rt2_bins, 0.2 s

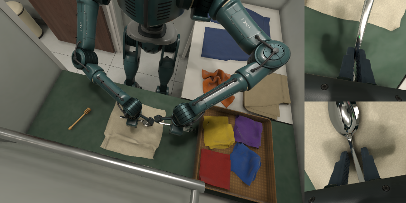R 476 6 796, 1 0 -100, 100 -6 1, 22. L 487 196 873, -1 0 -100, -100 6 1, 7. Base. Camera 638 89 1530, -36 -2 -93, -17 99 5

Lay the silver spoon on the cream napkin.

0 128 128 137 128 128 128 194 128 128 128 128 128 128 255 128 128 128
